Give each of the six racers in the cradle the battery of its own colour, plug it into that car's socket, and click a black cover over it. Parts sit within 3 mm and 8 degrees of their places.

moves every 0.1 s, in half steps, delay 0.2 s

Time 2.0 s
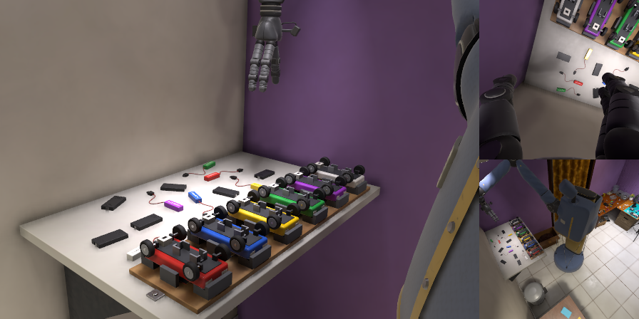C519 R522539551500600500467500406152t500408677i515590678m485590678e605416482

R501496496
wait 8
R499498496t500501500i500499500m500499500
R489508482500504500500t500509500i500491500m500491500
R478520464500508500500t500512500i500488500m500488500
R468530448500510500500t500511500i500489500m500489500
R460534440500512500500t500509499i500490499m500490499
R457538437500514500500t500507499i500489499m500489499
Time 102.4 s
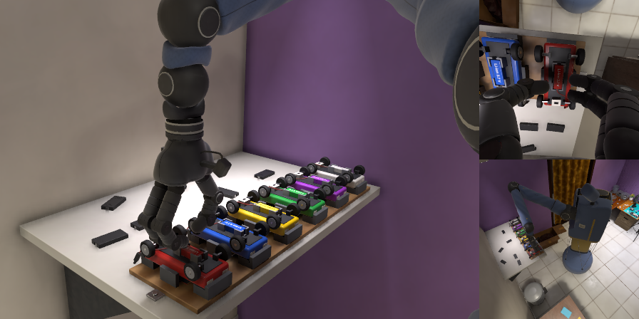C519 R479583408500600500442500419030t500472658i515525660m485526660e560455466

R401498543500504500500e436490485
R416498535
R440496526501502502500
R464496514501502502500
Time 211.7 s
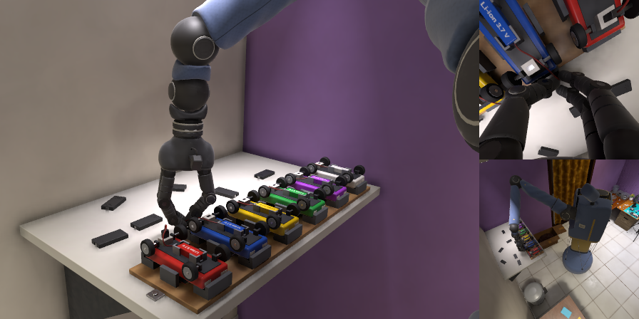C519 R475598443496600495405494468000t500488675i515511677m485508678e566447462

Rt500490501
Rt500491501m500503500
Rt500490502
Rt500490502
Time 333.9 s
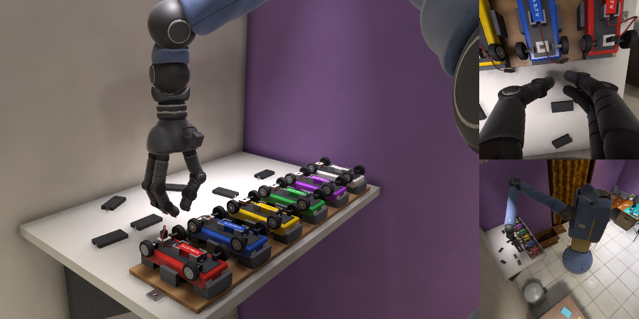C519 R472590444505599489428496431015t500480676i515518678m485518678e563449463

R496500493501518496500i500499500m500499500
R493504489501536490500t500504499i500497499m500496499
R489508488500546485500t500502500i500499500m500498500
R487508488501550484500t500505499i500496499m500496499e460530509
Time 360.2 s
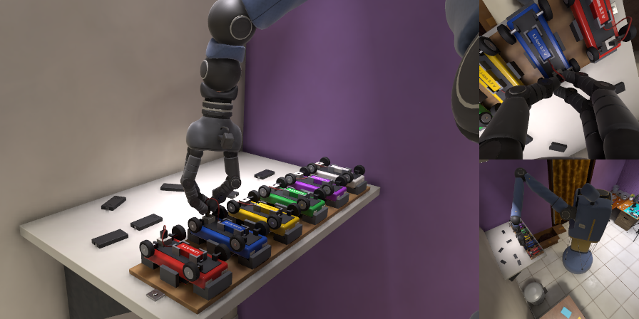C519 R488588442492599489406488468000t500491675i515514677m485499674e584438456

R512500495
R509502492
R503502490
R502502494
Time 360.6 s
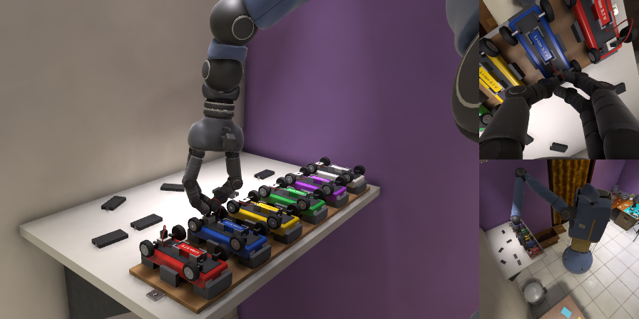C519 R489589441491599489406488468000t500491675i515514677m485499674e585437456

R503504497
hold
hold
R502506499497500503500
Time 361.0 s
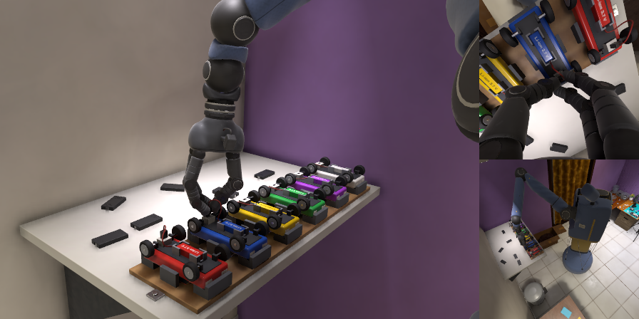C519 R489589441491599489406488468000t500491675i515514677m485499674e585437456

R502510501494498505500
R502512501494498505500
R501514498498500501500
R501516496503500497500
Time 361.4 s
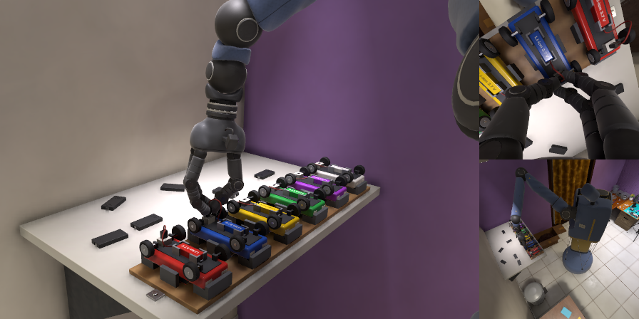C519 R489589441489598485407485467000t500491675i515514677m485499674e588438457

R499516496508500494500t500530481i500473488
R499518496511500493500
R499522496511500493500
R499520496
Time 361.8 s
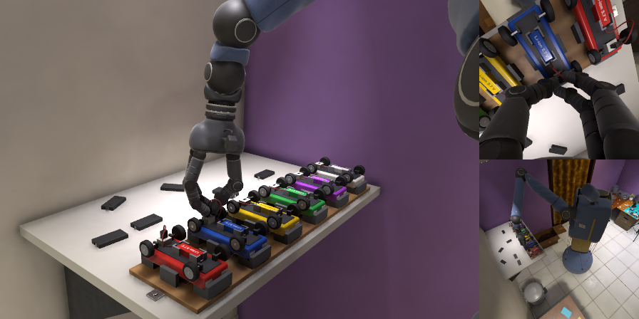C519 R489590441492599489406488467000t500493674i515516678m485500674e584438457

R503522497
R503526497
R503528497
hold
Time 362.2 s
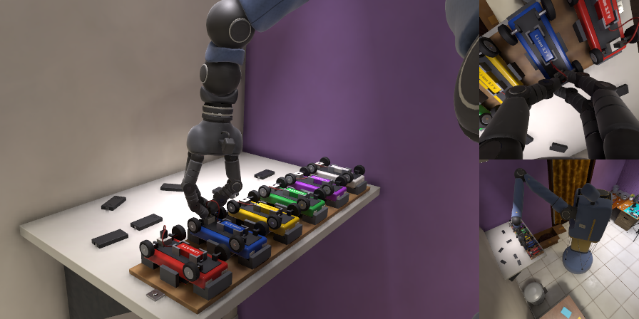C519 R489590441493599491406490467000t500494673i515516677m485500674e583439457

hold
R503520497
R503514497
R501506496
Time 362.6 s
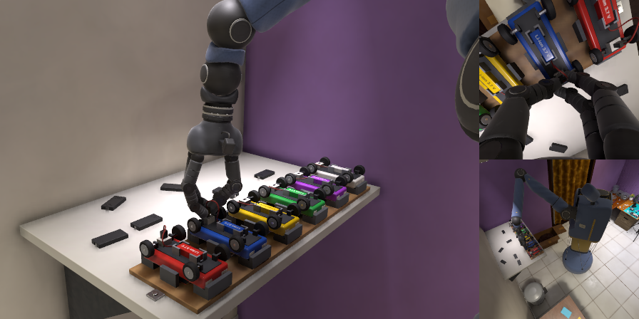C519 R489590441493599491406490467000t500494673i515516677m485500674e583439457

R502500494
R502498494
hold
hold
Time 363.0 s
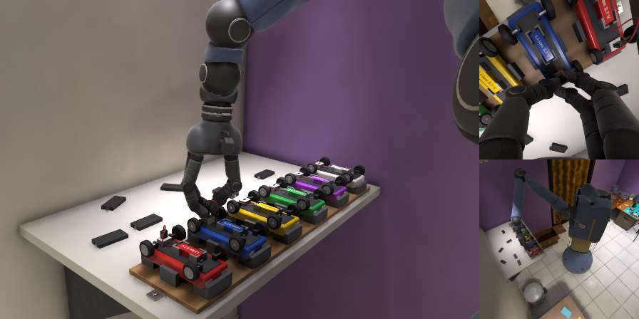C519 R488590441493599491406491467000t500494673i515516678m485500674e583438457

R505500497
R505500497500500500500
R505498497t500527484i500469485m500484491
hold
